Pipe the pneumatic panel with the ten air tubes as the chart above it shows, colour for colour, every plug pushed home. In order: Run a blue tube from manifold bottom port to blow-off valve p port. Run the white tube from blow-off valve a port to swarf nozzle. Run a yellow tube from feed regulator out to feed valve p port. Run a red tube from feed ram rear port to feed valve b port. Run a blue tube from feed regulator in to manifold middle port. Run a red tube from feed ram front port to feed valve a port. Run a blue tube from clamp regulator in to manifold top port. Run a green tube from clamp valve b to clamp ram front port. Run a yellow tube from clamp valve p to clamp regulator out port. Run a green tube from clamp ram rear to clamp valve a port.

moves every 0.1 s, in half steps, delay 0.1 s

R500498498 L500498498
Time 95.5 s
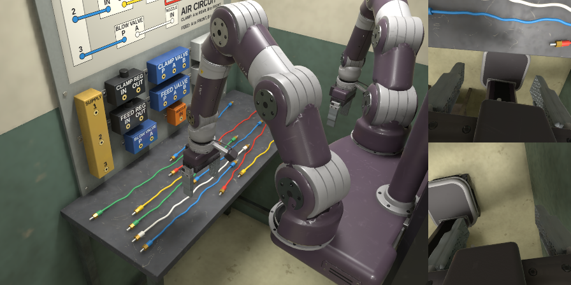C536 R618678535500600500566500575094e615559502 L497677446500600500566500575094e514557421

B503497501
B511491503
L500500500 B521482507
B530473510
R499504508 B538467512
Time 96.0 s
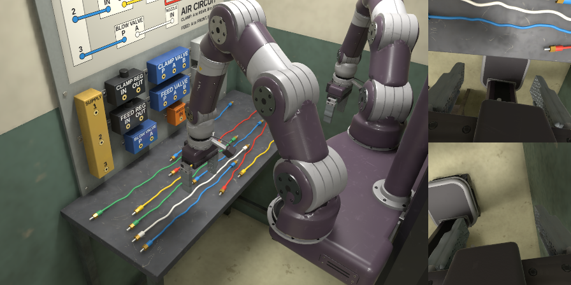C536 R615677542500600501565500576094e613559508 L495677452499600501565500576094e513557427

B543463514
B546460515
B546460515
B543463514
B537468512
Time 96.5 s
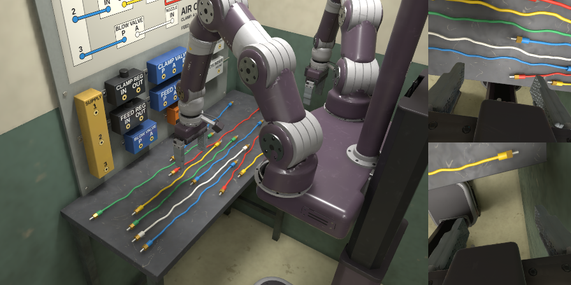C536 R602678576500600500561500580094e603559539 L488677479500600500560500580094e508557453

B530474510
B521482507
B510491504
hold
hold
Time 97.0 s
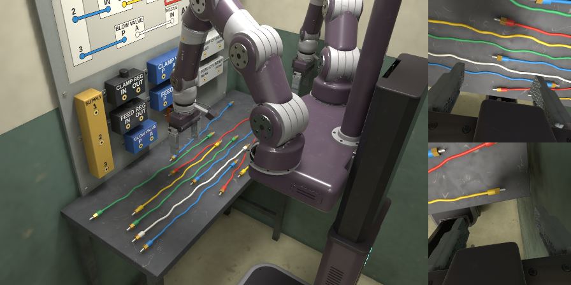C536 R595678592500600500558500581094e595558557 L483677492500600500558500581094e503557468

hold
hold
hold
hold
hold
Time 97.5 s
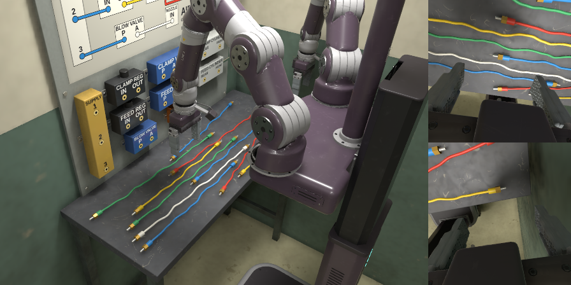C536 R595678591500600500558500581094e595559558 L484677492500600500558500581094e503557468

hold
hold
R488500501502504500485 L505500494500496502485
R472502506504510500470 L513502491500490504470
R453504512506518501500 L525504484498482504500
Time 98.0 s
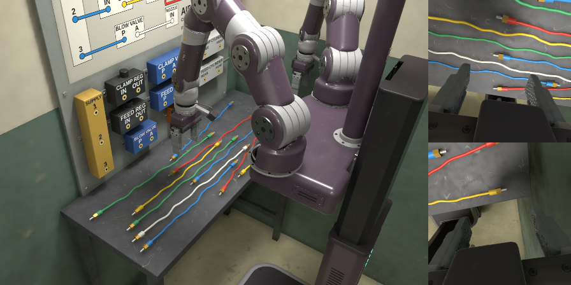C536 R593678592500600501560499580070e595559558 L484677491498600500556501583066e504557468

R435506518508524501485 L532506475499476506485
R420510523508530501500 L538508471499470510500
R412510524510532503485 L543508468499468510485
R410510526512532503500 L546508470499466510500
R410510526512534503488 L545510468499464510488
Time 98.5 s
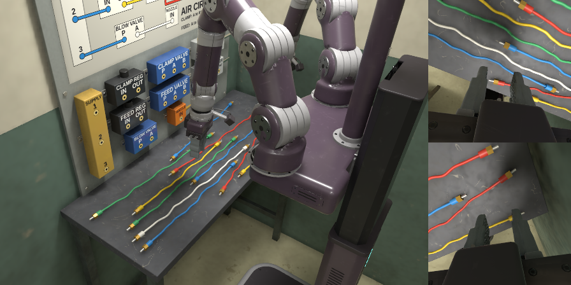C536 R571682599501600509580494559034e580564559 L496680484490599497530506595034e513556468

R410510524512534503500 L545510466497464510500
R413510521512534503500 L543510466497466510500
R427510514512534505500 L532510475499466510500
R446510507512534505500 L521512486499464510500
R471512492510534503500 L508514497499464510500
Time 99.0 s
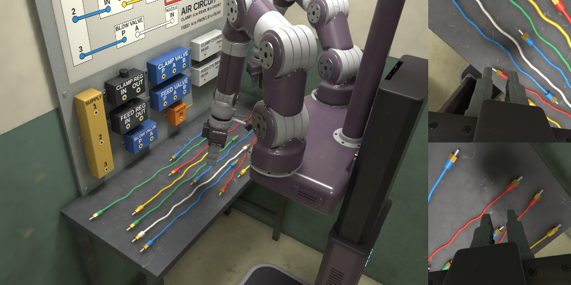C536 R552685603503598518594491533022e568569558 L505683478483598492501508600022e523560463

R491512483510532503500 L495514506499466510500
R504512478512532503500 L485512513499466508500
R510514473512534501500 L481512518499466510500
R512514471512534501500 L479514518499468510500
R514512471510534503500 L481514518499468510500
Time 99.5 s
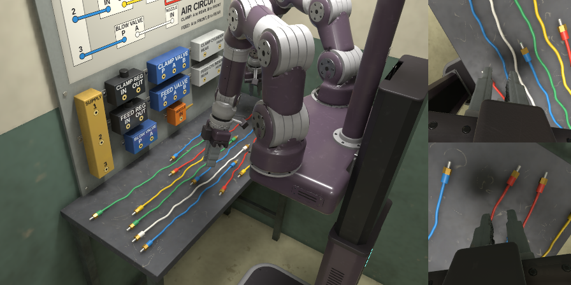C536 R550689599508596526600491501022e564573553 L502687482477596483468509594022e525566466

R512512471510534503500 L481514518499466512500
R512514471510534501500 L481514518499466512500
R514514471510534501500 L481512518499468510500
R512512471512534501500 L481512518499468510500
R511512469512534501500 L481514518499466512500
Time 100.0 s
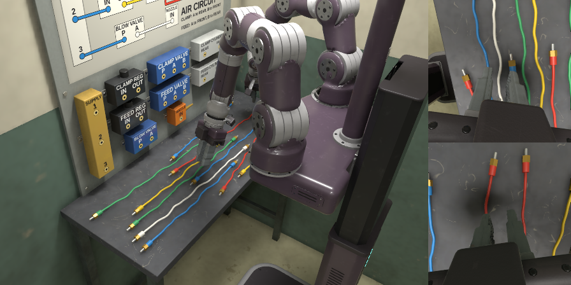C536 R554693591516593532595494469022e565578545 L496691487475593474439506579022e522574473

R511514469510534503500 L481516518499466512500
R512522475508530501500 L483520515501472510500
R510530479506524501500 L487528513501478508500
R507538483504516502500 L493538509501486506500
R503540490504508500500 L496542504500492504500
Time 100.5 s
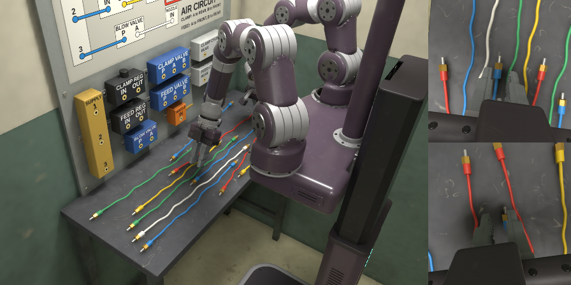C536 R557700585524591534583499444022e564585540 L492697492476591466420501559022e519584479

R501534494 L500534500
R502524496 L500524498
R500510498500500502500 L500512496
hold
L502498498
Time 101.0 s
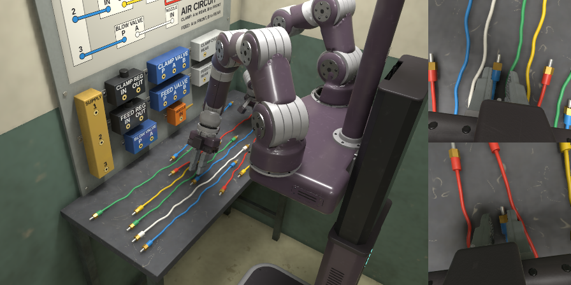C536 R557707584524591534582500442022e563592540 L491705492475590465418500558022e518591482

hold
hold
hold
R502496496 L500498498
hold
hold
